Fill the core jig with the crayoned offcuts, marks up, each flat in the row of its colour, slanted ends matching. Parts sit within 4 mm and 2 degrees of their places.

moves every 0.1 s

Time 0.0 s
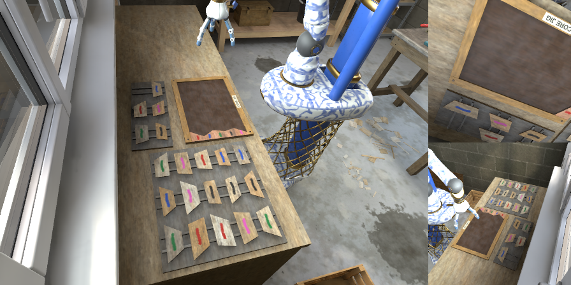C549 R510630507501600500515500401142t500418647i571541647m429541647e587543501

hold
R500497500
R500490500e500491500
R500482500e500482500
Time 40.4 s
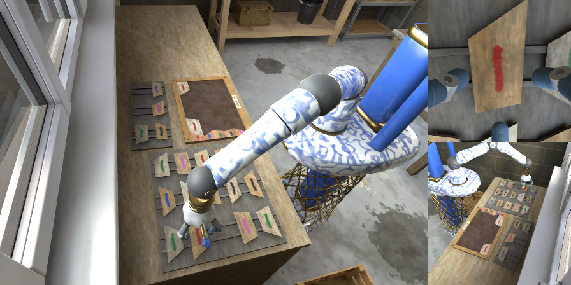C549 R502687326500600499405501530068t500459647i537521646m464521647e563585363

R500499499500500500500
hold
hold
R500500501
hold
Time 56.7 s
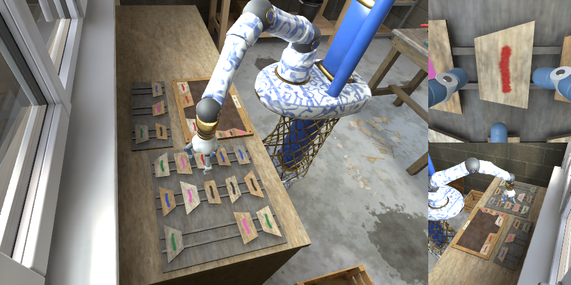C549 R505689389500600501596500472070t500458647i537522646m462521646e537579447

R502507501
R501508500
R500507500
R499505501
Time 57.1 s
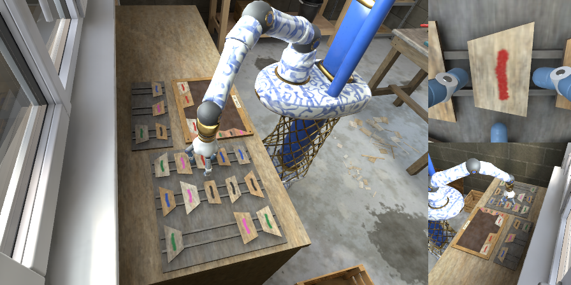C549 R506692389500600501596500472070t500458647i537522646m462521646e537581446

hold
hold
hold
Rt500504500i497498500
hold
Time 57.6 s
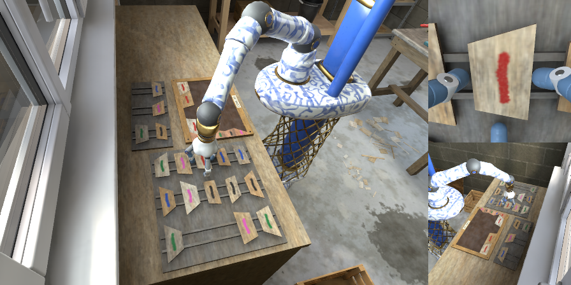C549 R505692389500600501596500472067t500460647i536521647m462521646e537581446

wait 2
Rt500501500i498499500
Rt500502500i498498500
Rt500503500i497497500
hold
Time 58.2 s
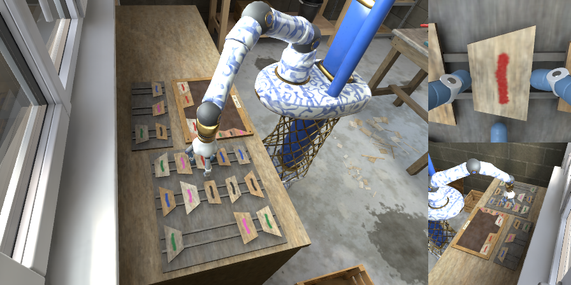C549 R505692389500600501596500472064t500462647i534520647m462521646e537581446

Ri497496500
Rt500503499
Ri497495499
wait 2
R500496500
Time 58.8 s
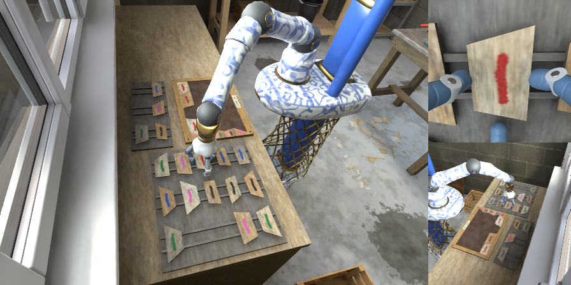C549 R505692389500600501596500472064t500462647i534519647m462521646e537581446

R500492500
R501488500
R501486500
R500490500
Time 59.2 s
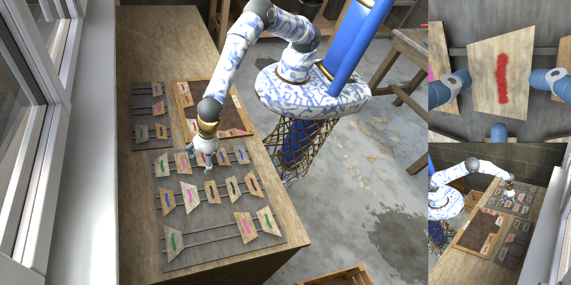C549 R506687389500600501596500472064t500462647i534519647m462521646e538578447

hold
hold
hold
R499496506
R497492514499500500500
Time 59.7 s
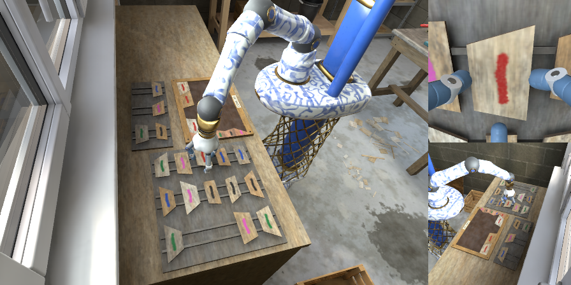C549 R505687390500600501596500472064t500462647i534519647m462521646e538577448

R494489526497500499500
R492490535496500499500
R490494545496500499500e495476534
R488498552495500499500
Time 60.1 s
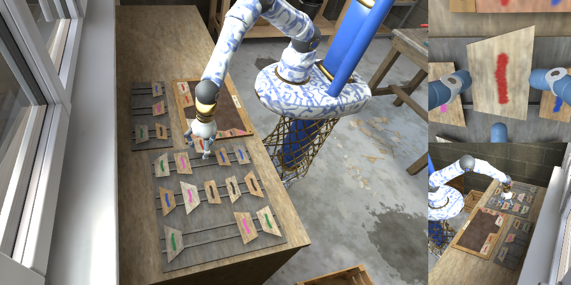C549 R503683403501600495596498472064t500462647i534519647m462521646e536568459

R487499555495500499500
R487500555495500499500
R488500555495500499500
R488500555495499499500
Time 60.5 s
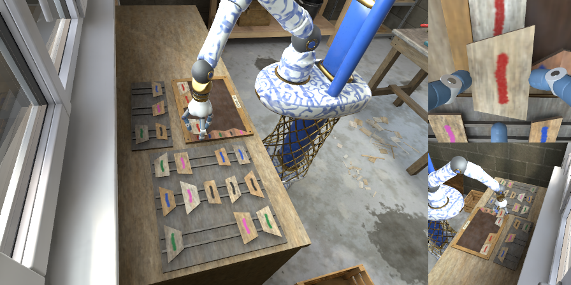C549 R499683426501599488596495472064t500462647i534519647m462521646e534562478

R488500556495499499500
R488501555495500499500
R489504548496500499500
R491506541497500499500
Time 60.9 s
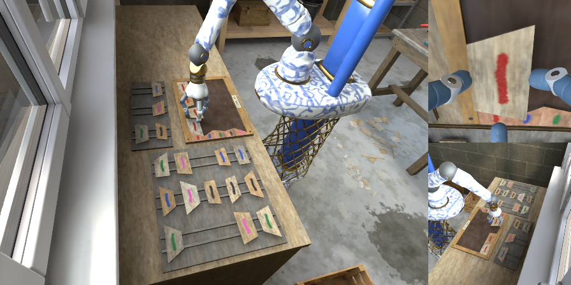C549 R495683448502598480596493474064t500462647i534519647m462521646e533561498

R493507530498500499500
R495505520498500500500
R498503509
R500501503
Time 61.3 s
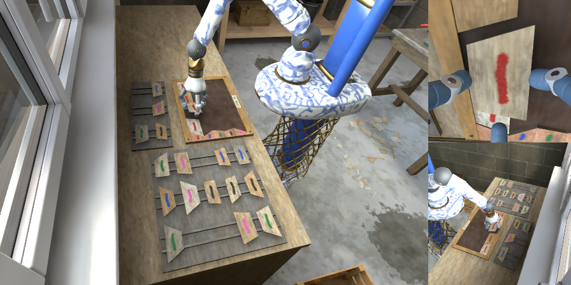C549 R493686457502597477596492474064t500462647i534519647m462521646e533563506

hold
hold
R498503499502500500500
R497505497504499501500
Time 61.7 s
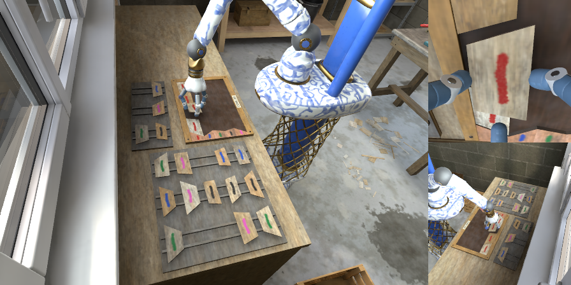C549 R493686457502598478596492474064t500462647i534519647m462521646e532563505

R498507496
R499508498502500501500
R500507500
R500504500
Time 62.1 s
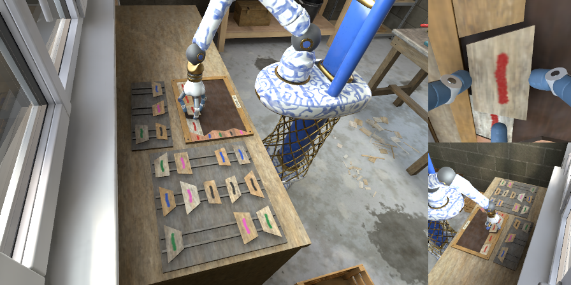C549 R492689456502598482596494474064t500462647i534519647m462521646e531565502

hold
hold
hold
R502501498500499500500
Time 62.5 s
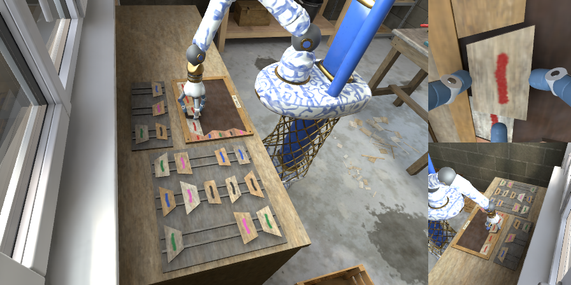C549 R492690456502598482596494474064t500462647i534519647m462521646e531565502

R503501496500498500500
R502501497
hold
R500500500
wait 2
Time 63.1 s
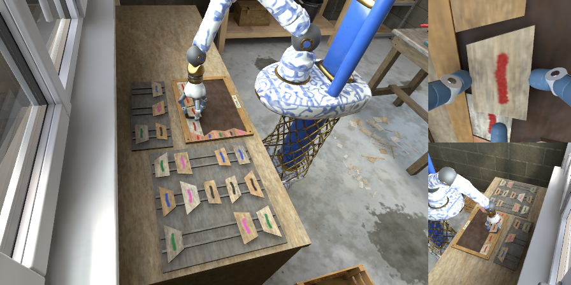C549 R493690455502598482597494476064t500462647i534519647m462521646e530565501

Rt500493500i506503500m502500500
Rt500490500i509505500
Rt500489499i510506499
Rt500499500i502502500
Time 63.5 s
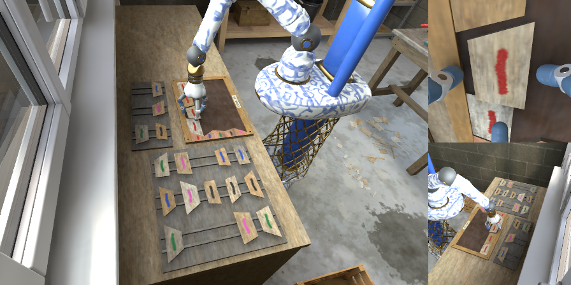C549 R493690455502598482597494476076t500452646i543524647m464521647e530565501

Rt500504500i497499500
Rt500506500i495497500
Rt500504500
Ri498499500
hold
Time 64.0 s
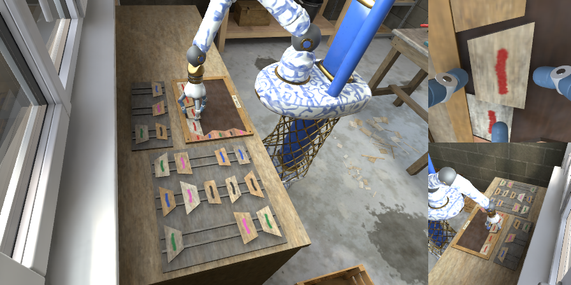C549 R493690455502598482597494476069t500459646i538522647m464521647e530565501

hold
R497500501506500500500
R494500502513500501500
R493501503516500502500
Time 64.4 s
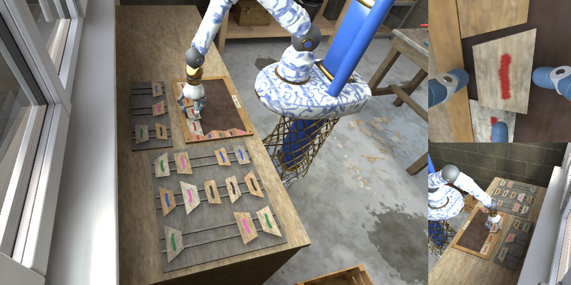C549 R492691456502600493597496475068t500459646i538522647m464521647e530565495

R494501505516500502500
R495500507511500501500
R498500506
R499500507
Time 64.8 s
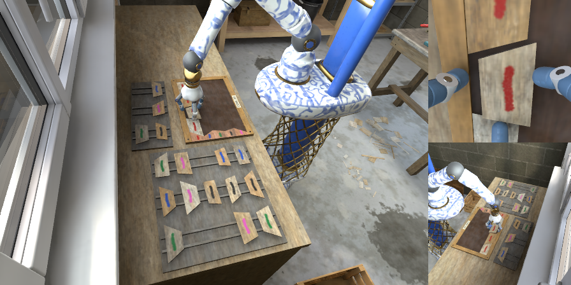C549 R490691459501600505597500475068t500459646i538522647m464521647e531565486

R500500505
R500499503
hold
hold
hold
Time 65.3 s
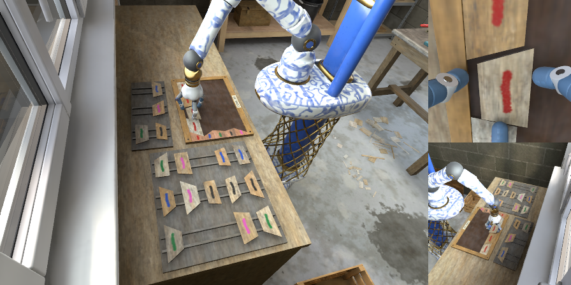C549 R490691461501600505597500475068t500459646i538522647m464521647e531564487

R504500490
R507499483499500501500
R506500485494499505500
R502502494490499509500
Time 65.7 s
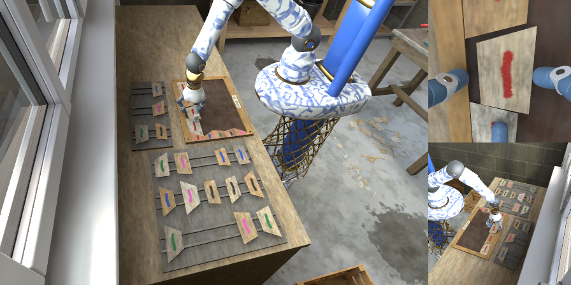C549 R492691455498600502597502476068t500459646i538522647m464521647e532563485

R497503500491500507500
R493501499
R492501499
R494501499i499499500
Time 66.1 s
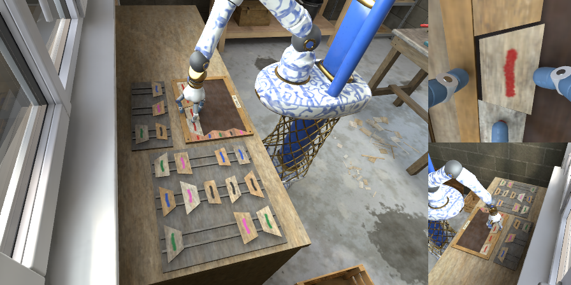C549 R490691455492600495597507475069t500459646i538522646m464521647e532562487

Ri499498500
Ri499497500
R501500501i498497500
R503500501i498497501
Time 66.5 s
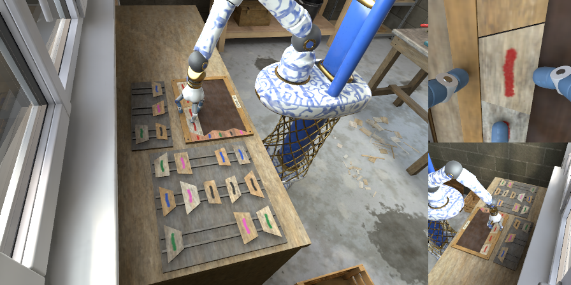C549 R489691455492600495597507475068t500459646i538521646m464521647e532563488

R503500501i498497501
hold
Ri500501500
Ri502504500
Ri503506499
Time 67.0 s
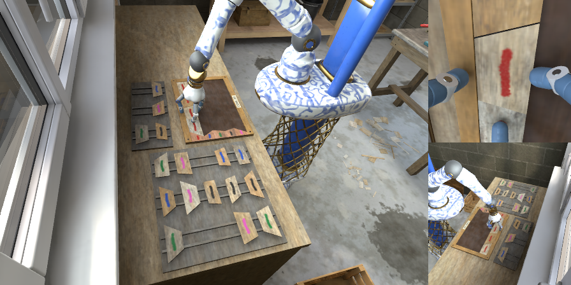C549 R490691455492600495597507475067t500459646i536520647m464521647e532562487

Ri504507499
R500499500i504506498
R500495500i503502499
R500490499i500498500
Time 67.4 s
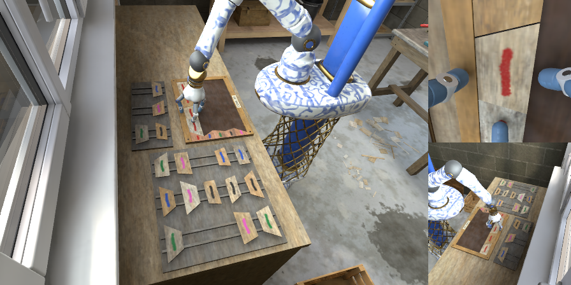C549 R490691455492600495597507475071t500459646i540527645m464521647e533562488

R500485494i498496501
R500484487501500500500i497496501
R500485474501500499500e506496484
R500489463e503502478
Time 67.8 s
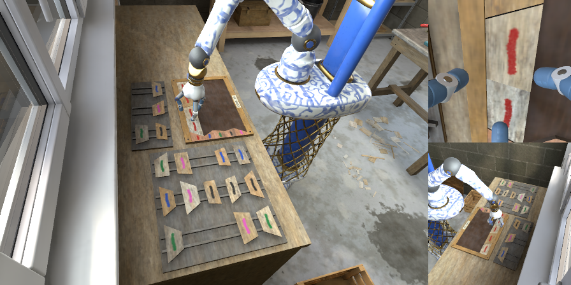C549 R490685450492600495597507475069t500459646i538522646m464521647e535559485

R499494453501501498500
R499498447501501498500
R499499443501501498500
R500499443501501498500
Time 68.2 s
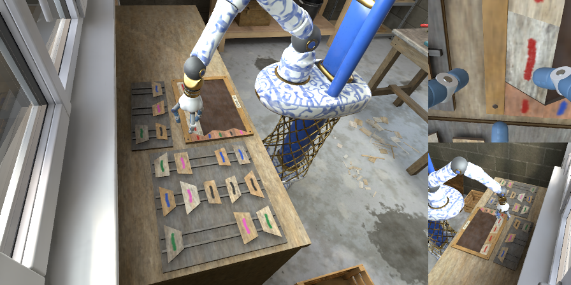C549 R488683429495600497597504474068t500459646i537522646m464521647e533565473

R500500443501501498500
R499501443501501498500
R499502444
R499504444501501499500
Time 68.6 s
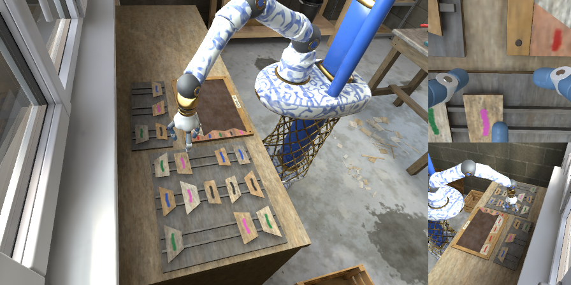C549 R487683405498600499596501473068t500459646i537522646m464521647e532576459

R499507450501501499500
R499509457500500499500
R499507469500500499500
R500505480
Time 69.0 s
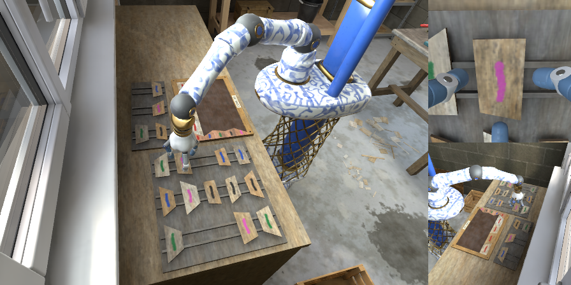C549 R486686387501600501596499472068t500459646i537522646m464521647e533592446

R500503490
R499501497
hold
hold
R500499500
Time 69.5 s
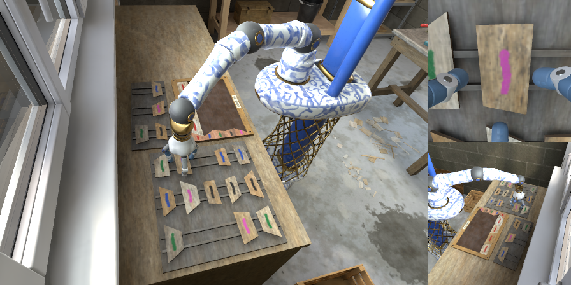C549 R486687385501600500596499472068t500459646i537522646m464521647e533595444

hold
hold
hold
R500500500i498499500
hold
Ri499499500
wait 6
R502502500
R504505499
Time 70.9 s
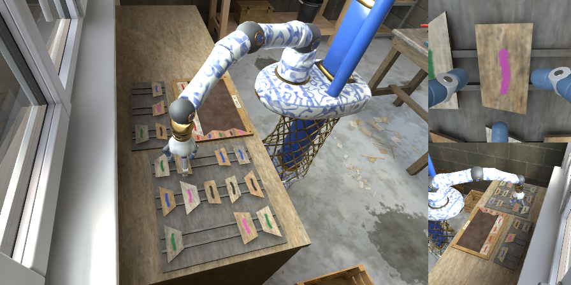C549 R486688385501600500596499472067t500459646i536521646m464521647e533595444

R504506499
R503507500
R501507500
R500507500
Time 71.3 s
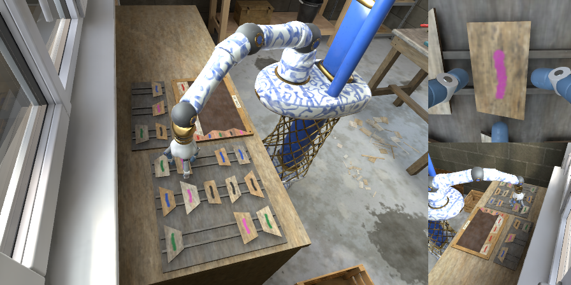C549 R487691384501600500596499472067t500459646i536521646m464521647e533596443

R500506500
R500505501
hold
hold
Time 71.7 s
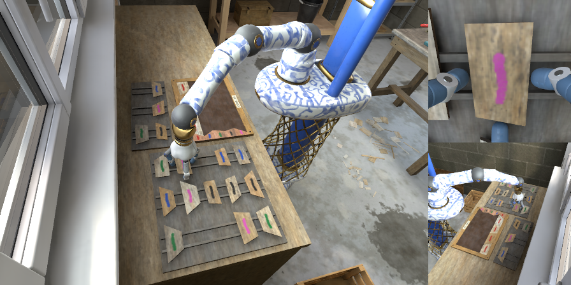C549 R487693385501600500596500472067t500459646i536521646m464521647e533597443

hold
Rt500504500i496498500
hold
Ri497498500
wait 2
Ri498498500
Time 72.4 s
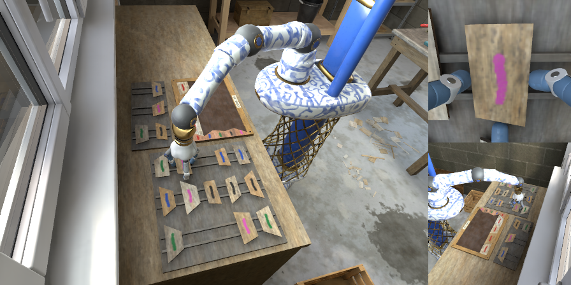C549 R487693385501600500596500472063t500462646i533520647m464521647e533597443

Rt500502500i498497500
Ri497497500
Ri498497500
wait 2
R500497500
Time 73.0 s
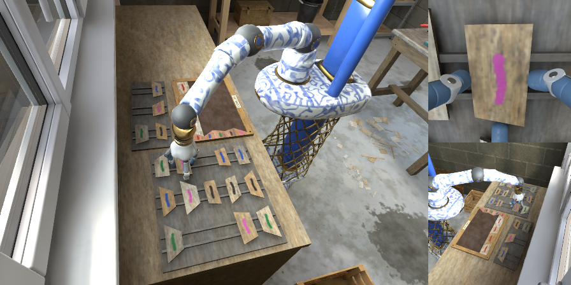C549 R487692385501600500596500472062t500462647i532519647m464521647e533597443

R500493500
R500488500
R500485500
R500489500
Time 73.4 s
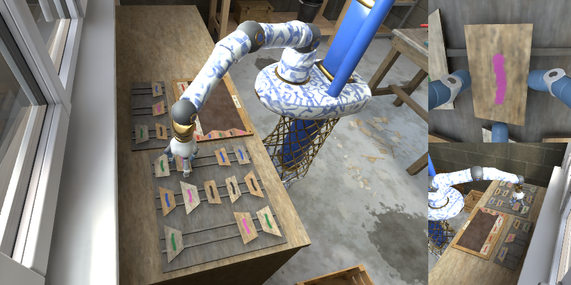C549 R487688385500600500596500472062t500462647i532519647m464521647e533594444

hold
hold
hold
R502496506
R504492514499499500500
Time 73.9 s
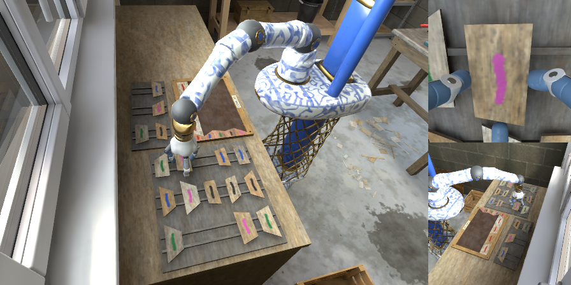C549 R488687385501600501596499472062t500462647i532519647m464521647e533593444

R507489526
R510490536498500499500
R512493546498500498500
R514497553498500498500
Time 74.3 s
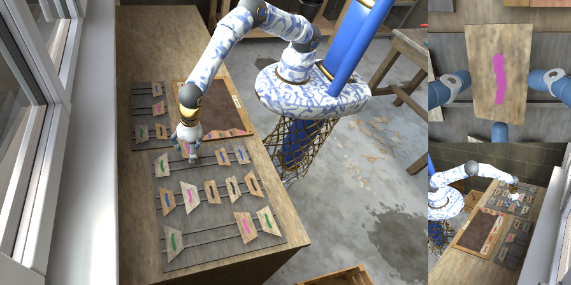C549 R492683399501600498596498473062t500462647i532519647m464521647e533577456

R515499557498500498500
R515500557498500498500
R514500557498500498500
R515500557498500498500
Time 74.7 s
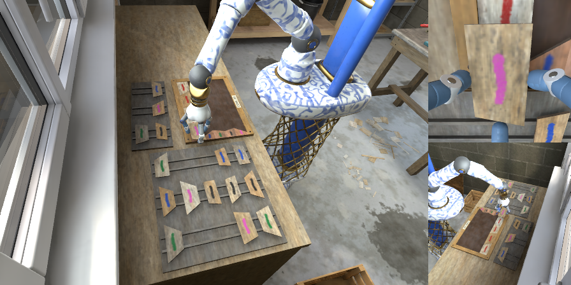C549 R499683422502600494596496473062t500462647i532519647m464521647e534564472

R515500556498500498500
R515500556498500498500
R514500556498500498500
R515500556498500498500
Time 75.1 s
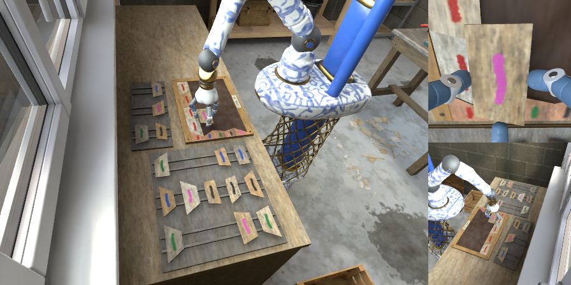C549 R506683445504599490596493473062t500462647i532519647m464521647e538556488

R515500556498500497500
R515501556498500497500
R514500557497499498500
R515500557
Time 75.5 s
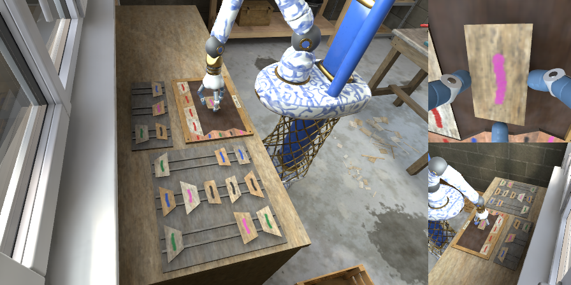C549 R514683467507599485596490474062t500462647i532519647m464521647e542553506

R515500557498500498500
R515500555498500498500
R514501556498500498500e520499540
R515501556498500498500e521500537
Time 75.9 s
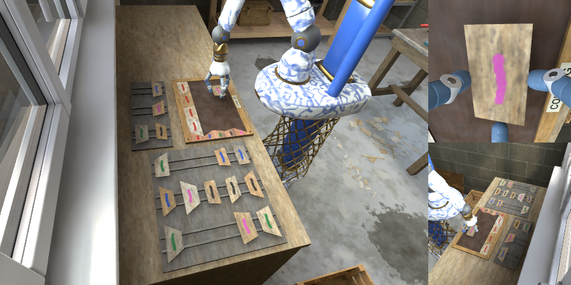C549 R521683490508598482596487474062t500462647i532519647m464521647e551551523

R514504550498500498500e519504537
R512507543498500498500e516509537
R507507531e512511530
R505505520e509509522
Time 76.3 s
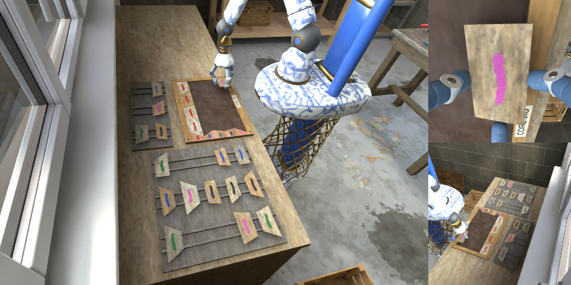C549 R527685508510597478595484475062t500462647i532519647m464521647e559555538

R502503509
R501501503
hold
hold
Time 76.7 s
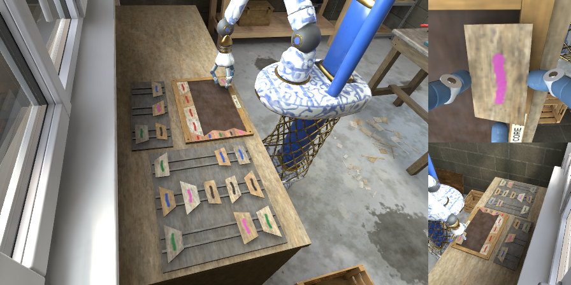C549 R527686510510597479595484475062t500462647i532519647m464521647e560556541

R496502500
R493504501499500500500
R493506500
R496506500
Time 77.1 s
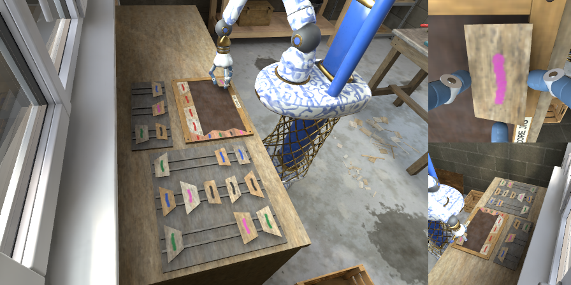C549 R526688510511597478595484475062t500462647i532519647m464521647e558558542

R498505500
R499503500
hold
hold
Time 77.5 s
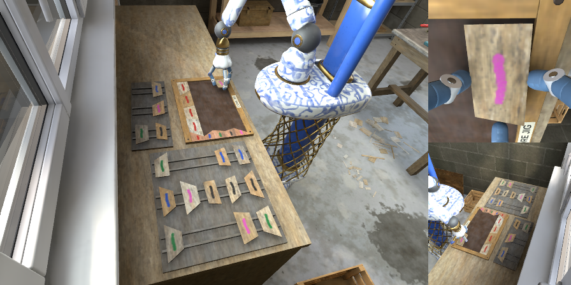C549 R525689510510597478595484475062t500462647i532519647m464521647e557559542

R500500500
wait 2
Rt500493500i506503500m499500500
Rt500490500i509505500
Rt500490499i509506499
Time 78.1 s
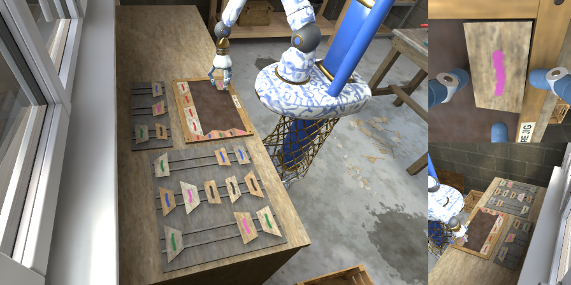C549 R525689510510597478595484475069t500456647i537521647m464521647e557559542

Rt500499500i502501500
Rt500505500i497498500
Ri495497500
hold
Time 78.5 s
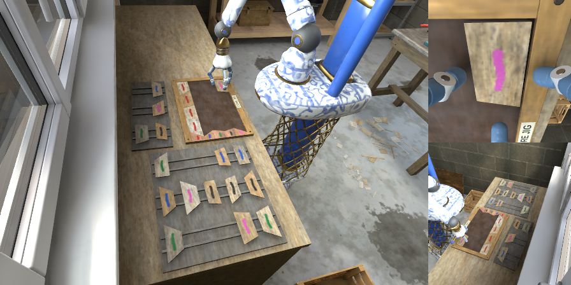C549 R525689510510597478595484475070t500457647i538521647m463521647e557559542

Rt500502500
Rt500501500
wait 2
R501502498508500500500
R501504497517499501500
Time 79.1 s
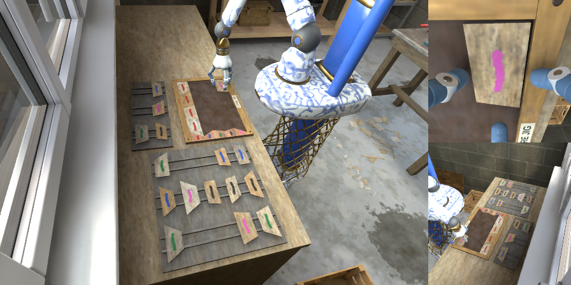C549 R525690511511598481595485474067t500458647i536520647m463521647e555558539

R500505495521499502500
R501504497520499502500
R502502500513499502500
R502501501506499501500
